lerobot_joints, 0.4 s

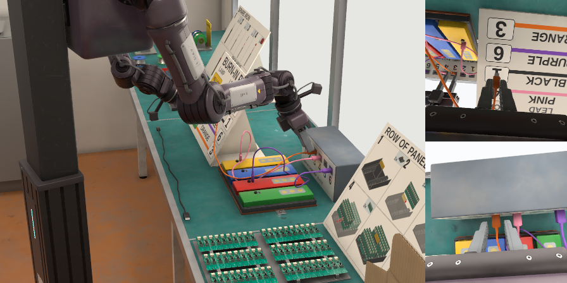R joints 18 3 -34 69 17 -66 34, 584 -91 108, 41 -12 -90, -28 -96 0, 28. L joints 39 55 -115 110 49 -35 -125, 410 151 152, 79 -23 -57, 28 96 0, 11. Torso joints 884. Base. Camera -511 -1534 917, 44 80 -41, 87 -49 -1
{"right_j1.pos": 18.1, "right_j2.pos": 2.5, "right_j3.pos": -34.2, "right_j4.pos": 69.5, "right_j5.pos": 17.0, "right_j6.pos": -65.5, "right_j7.pos": 34.0, "right_grip.pos": 25, "left_j1.pos": 38.7, "left_j2.pos": 54.6, "left_j3.pos": -114.7, "left_j4.pos": 110.1, "left_j5.pos": 48.5, "left_j6.pos": -35.2, "left_j7.pos": -125.3, "left_grip.pos": 10, "t1.pos": 884.1, "forward.pos": 0.0, "left.pos": 0.0, "turn_left.pos": 0.0}

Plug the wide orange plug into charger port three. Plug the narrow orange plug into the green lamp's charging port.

{"right_j1.pos": 13.5, "right_j2.pos": 10.4, "right_j3.pos": -36.3, "right_j4.pos": 88.0, "right_j5.pos": 23.7, "right_j6.pos": -77.9, "right_j7.pos": 34.2, "right_grip.pos": 25, "left_j1.pos": 38.7, "left_j2.pos": 54.5, "left_j3.pos": -114.7, "left_j4.pos": 110.1, "left_j5.pos": 48.6, "left_j6.pos": -35.3, "left_j7.pos": -125.5, "left_grip.pos": 0, "t1.pos": 884.0, "forward.pos": 0.3, "left.pos": 0.0, "turn_left.pos": 0.0}
